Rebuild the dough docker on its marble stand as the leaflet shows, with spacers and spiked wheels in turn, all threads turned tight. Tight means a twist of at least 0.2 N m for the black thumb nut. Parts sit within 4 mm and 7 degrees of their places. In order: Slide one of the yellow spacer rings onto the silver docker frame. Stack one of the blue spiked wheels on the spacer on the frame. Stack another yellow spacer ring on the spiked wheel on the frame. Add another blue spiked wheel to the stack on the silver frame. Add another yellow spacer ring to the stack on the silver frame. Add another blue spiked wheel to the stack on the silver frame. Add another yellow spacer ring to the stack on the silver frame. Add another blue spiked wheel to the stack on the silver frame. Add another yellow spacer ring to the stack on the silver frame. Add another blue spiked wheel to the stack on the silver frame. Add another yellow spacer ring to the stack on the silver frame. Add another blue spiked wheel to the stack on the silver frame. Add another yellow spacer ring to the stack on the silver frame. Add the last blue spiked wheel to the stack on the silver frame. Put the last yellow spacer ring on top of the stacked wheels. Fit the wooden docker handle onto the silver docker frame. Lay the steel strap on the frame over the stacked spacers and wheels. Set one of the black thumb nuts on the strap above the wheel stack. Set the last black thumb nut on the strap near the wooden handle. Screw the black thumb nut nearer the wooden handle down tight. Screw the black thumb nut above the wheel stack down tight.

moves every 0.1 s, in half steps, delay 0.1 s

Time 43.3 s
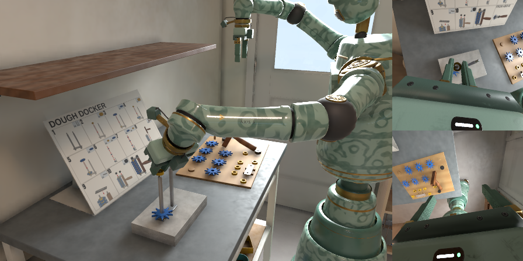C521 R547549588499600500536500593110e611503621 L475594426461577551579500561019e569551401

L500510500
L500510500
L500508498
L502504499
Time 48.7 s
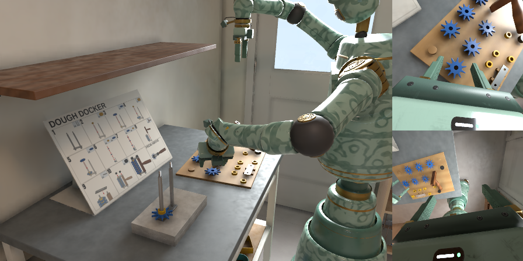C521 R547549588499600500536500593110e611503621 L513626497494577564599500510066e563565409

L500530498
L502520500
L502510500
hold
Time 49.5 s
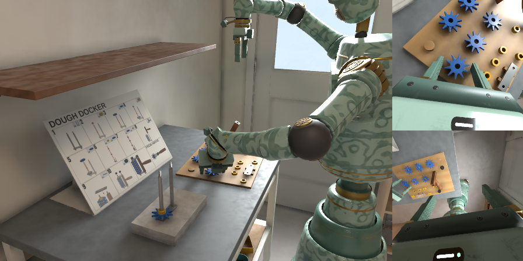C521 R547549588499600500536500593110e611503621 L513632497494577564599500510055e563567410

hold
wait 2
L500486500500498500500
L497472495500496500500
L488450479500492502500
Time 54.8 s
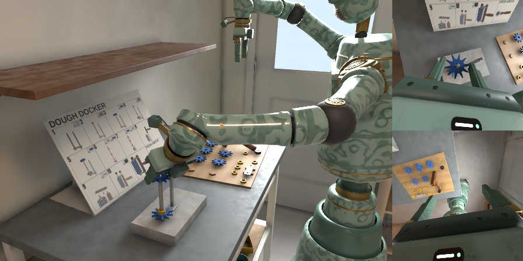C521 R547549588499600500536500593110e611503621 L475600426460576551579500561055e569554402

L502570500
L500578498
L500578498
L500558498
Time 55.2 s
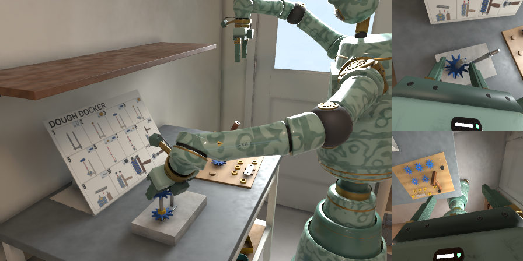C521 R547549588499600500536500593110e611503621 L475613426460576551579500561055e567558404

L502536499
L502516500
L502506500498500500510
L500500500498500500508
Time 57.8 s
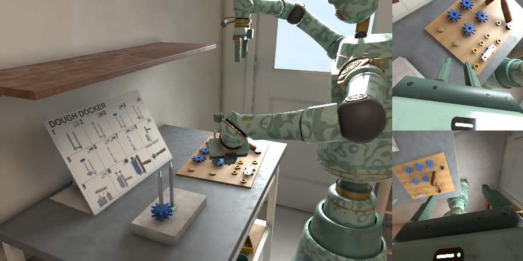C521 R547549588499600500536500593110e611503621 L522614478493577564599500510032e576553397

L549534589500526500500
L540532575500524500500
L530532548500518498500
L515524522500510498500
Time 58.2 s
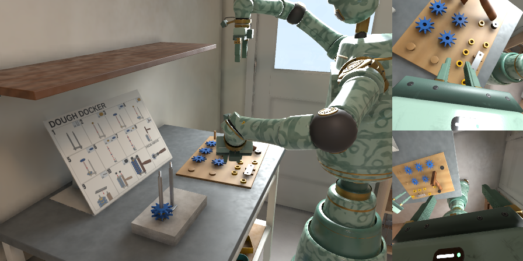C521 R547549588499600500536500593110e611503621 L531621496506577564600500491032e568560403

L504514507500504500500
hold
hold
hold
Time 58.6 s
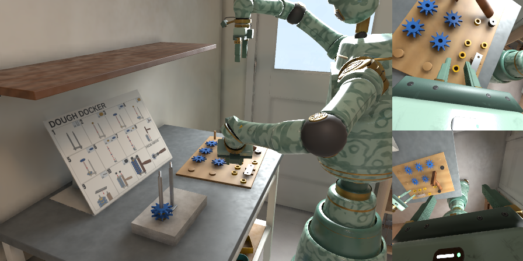C521 R547549588499600500536500593110e611503621 L532624497508577563599500488032e567562404

L502498499
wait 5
L500500500
hold
L500500500
hold
hold
L502508499
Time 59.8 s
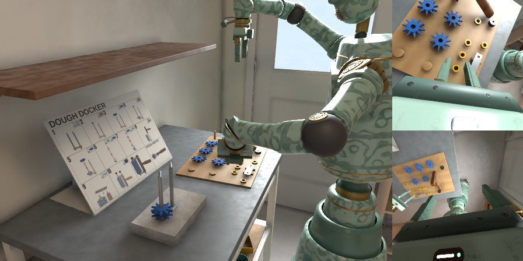C521 R547549588499600500536500593110e611503621 L532624497508577563599500489032e567562404

L502518499
L502530500
L500536500
L500532500
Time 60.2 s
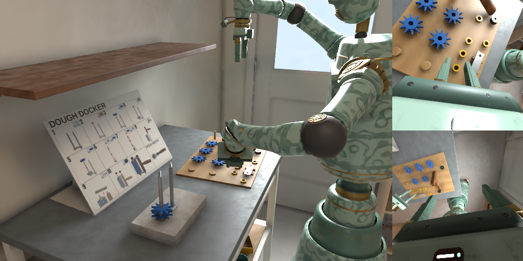C521 R547549588499600500536500593110e611503621 L532629497508577563599500488032e567564405

L502524499
hold
hold
L500502500
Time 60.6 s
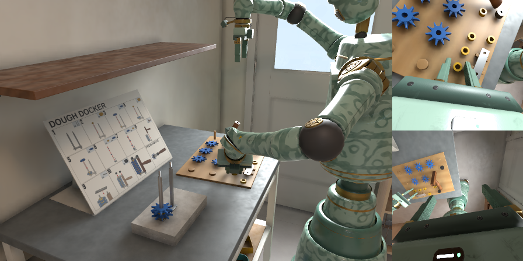C521 R547549588499600500536500593110e611503621 L532632497507577564599500489032e567565406

L500502500500500500480
hold
hold
hold
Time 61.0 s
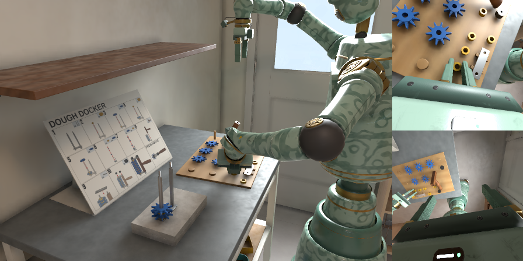C521 R547549588499600500536500593110e611503621 L532632497507577564599500489019e567565406

hold
L502502500500500500490
hold
hold
L500490500500498500500
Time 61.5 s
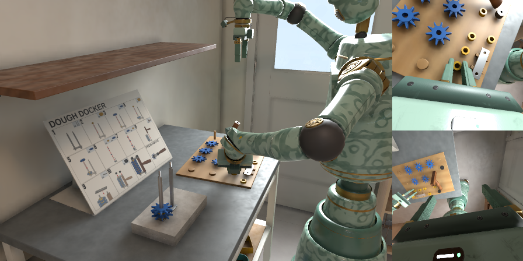C521 R547549588499600500536500593110e611503621 L532632497507577564599500489019e567565405

L497478495500494500500
L485458478500490500500
L473444457500486500500
L461436438500482500500
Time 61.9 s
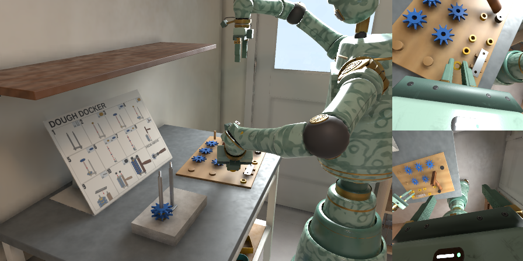C521 R547549588499600500536500593110e611503621 L529625493503577564600500495019e570560402

L454434426500480500500
L448436422500482500500
L446438422500482500500
L444440421500482500500
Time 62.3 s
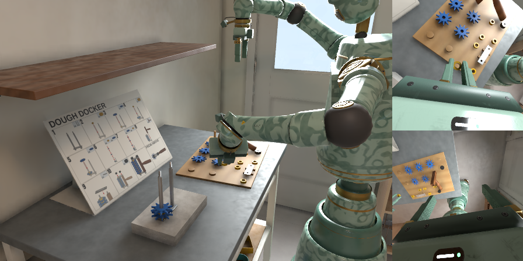C521 R547549588499600500536500593110e611503621 L519612477494577564600500509019e577552397

L442440423500482500500
L440442424500482500500
L437440426500482500500
L435444425500482500500
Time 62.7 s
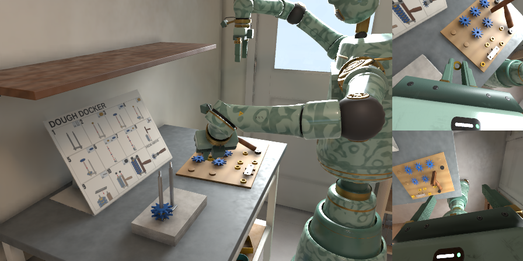C521 R547549588499600500536500593110e611503621 L506599461486577563598500522019e579548395

L432448423500480502500
L430456422500476502500
L426462419500472500500
L425470417498470500500
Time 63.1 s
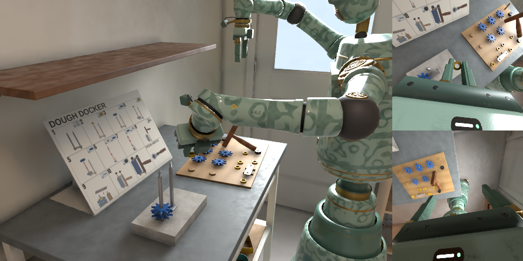C521 R547549588499600500536500593110e611503621 L489589442475576560592499540019e576549397

L425476417498468501500
L432488423498468501500
L442500433498470501500
L462512458498478501500
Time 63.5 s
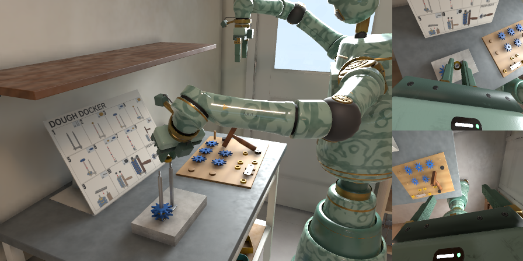C521 R547549588499600500536500593110e611503621 L477587428464577554583499556019e569552401

L482520481498486501500
L497516495
hold
hold
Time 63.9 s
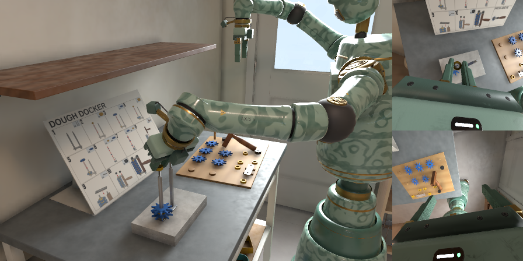C521 R547549588499600500536500593110e611503621 L475590426461577550579500561019e569552401

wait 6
L502502500
L502506499
L502508499
L502510499
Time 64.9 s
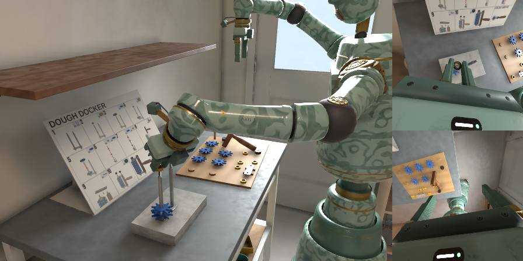C521 R547549588499600500536500593110e611503621 L475591426461577550579500561019e569552401

L502512500
L500510500
L500510500
L502510500
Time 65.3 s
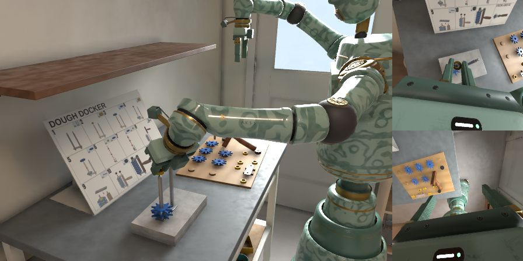C521 R547549588499600500536500593110e611503621 L475593426461577550579500561019e569553401

L502512500
L502510500
L500510500
L500506500
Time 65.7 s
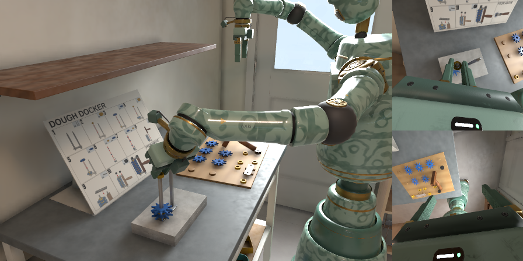C521 R547549588499600500536500593110e611503621 L475596426461577550579500561019e569554401

hold
L502500500
hold
hold
L502506500
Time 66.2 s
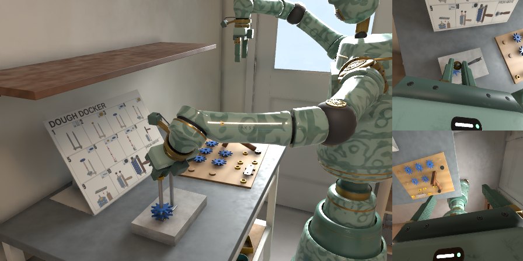C521 R547549588499600500536500593110e611503621 L475596426461577550579500561019e569554401

L500518500
L500540500
L500560500
L502570499e495514505
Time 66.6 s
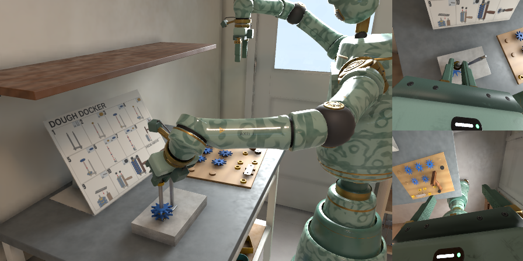C521 R547549588499600500536500593110e611503621 L475606426461577551579500561019e569556402

L502572499e494516507
L500556500
L500538500
L500518498500500500500
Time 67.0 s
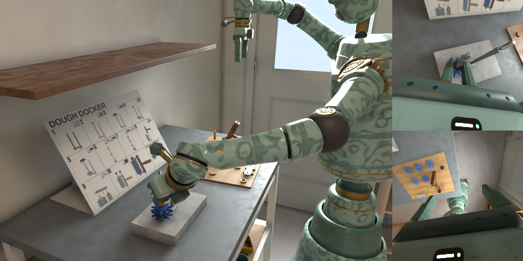C521 R547549588499600500536500593110e611503621 L475616426461577551579500561019e568559404

L502506499500500500510
L502500500
hold
hold
hold
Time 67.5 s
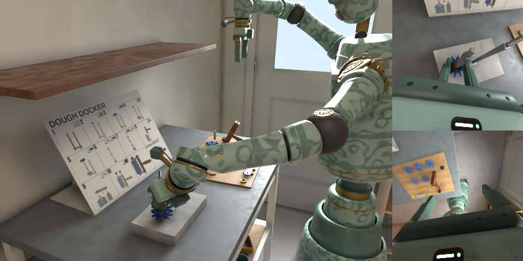C521 R547549588499600500536500593110e611503621 L475617426461577551579500561029e568560404

hold
L508496492500502500500
L518490484500504500500
L542482485500508500500
L566474497500508500500
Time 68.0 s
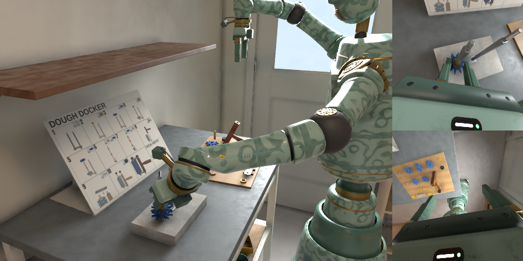C521 R546549588499600500536500593110e611503621 L481615423463577552581500558029e571557401

L577474532500506500500
L579480568502504500537
L573488593502506499500
L565490601500510498500
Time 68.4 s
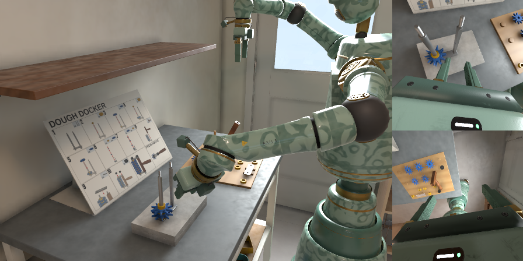C521 R547549588499600500536500593110e611503621 L496612437464577553583500555066e582546393

L558494606500516498500
L553498609502520500500
L547502614502526500500
L541502614502532499500
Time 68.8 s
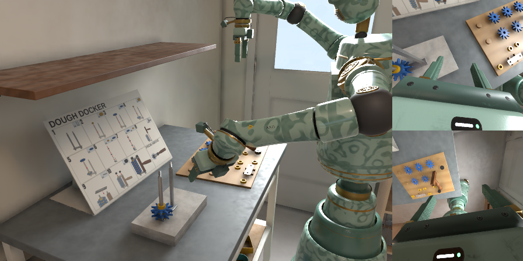C521 R547549588499600500536500593110e611503621 L506611460473577558591501542066e583546393

L537504615500536498500
L535506615500536500500
L535506615500538500500
L533508614500538500500e443548544
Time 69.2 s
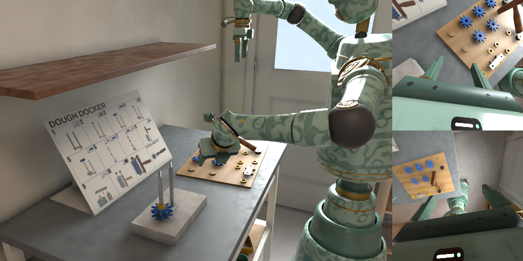C521 R547549588499600500536500593110e611503621 L514613484489577563599500516066e574556399

L531510614500538500500
L531510612500536500500
L534514611500534498500
L534516611502532499500
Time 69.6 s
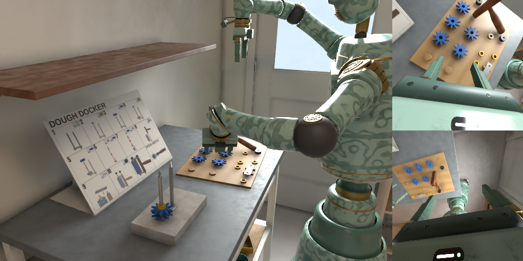C521 R547549588499600500536500593110e611503621 L520615507506577564600499491066e561566411

L532518610502530500500
L530520608500528500500
L529522597500526500500
L528526583500524500500
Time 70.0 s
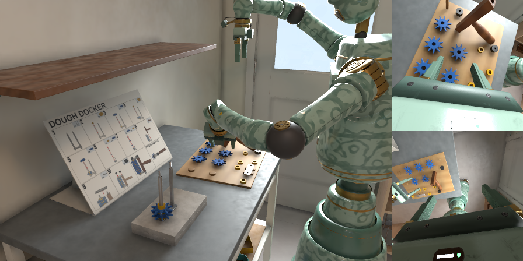C521 R547549588499600500536500593110e611503621 L527620529520577561596499470066e551574428

L518526554500520502500
L510522527501514502500
L504512507
hold
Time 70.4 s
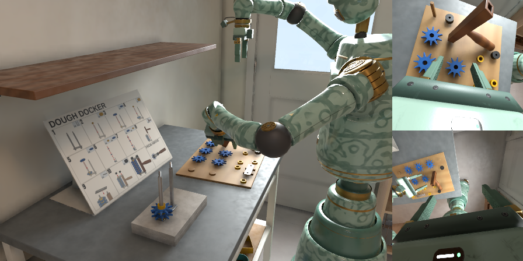C521 R547549588499600500536500593110e611503621 L529624534524576560593500462066e549578436

hold
hold
hold
L500508500
L500518500
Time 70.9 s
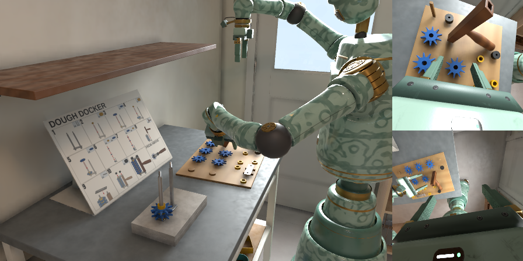C521 R547549588499600500536500593110e611503621 L529625534524576560593500463066e549578436

L500530500
L500534500
L500530500
L500520500
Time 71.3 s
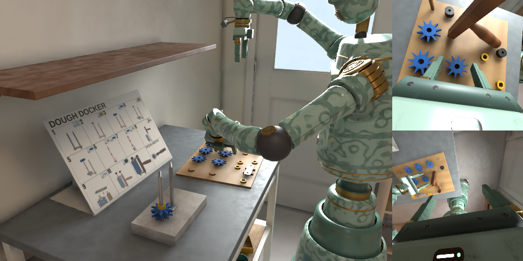C521 R547549588499600500536500593110e611504621 L528631534524576560593500463066e550581437

L502512500498500500500
hold
L502500500500500500500
L502500499500500500481
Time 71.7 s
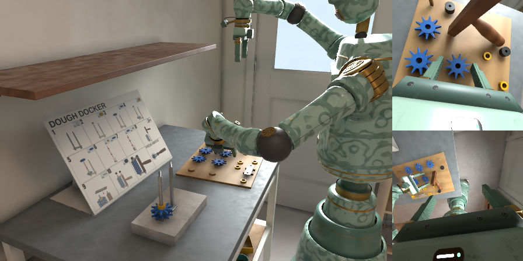C521 R547549588499600500536500593110e611503621 L529632534524577560593500463065e550582438

hold
hold
L500500500
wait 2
L500490498500496500500
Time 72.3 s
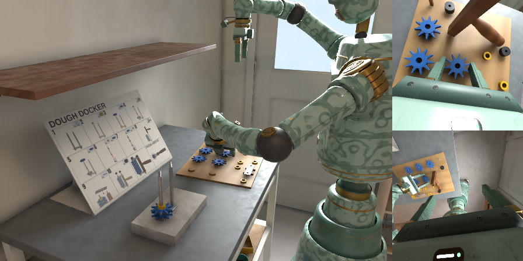C521 R547549588499600500536500593110e611504621 L529632534524577560593500463055e550582438

L497476493500492500500
L486458472500486500500
L475448447500482500500
L464446424500480500500
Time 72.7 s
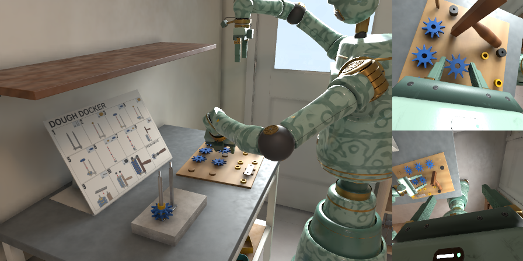C521 R547549588499600500536500593110e611504621 L526625528518577561596500472055e551577431

L459448412500480500500
L456450406500480498500
L456452406500480498500
L454454405500480500500
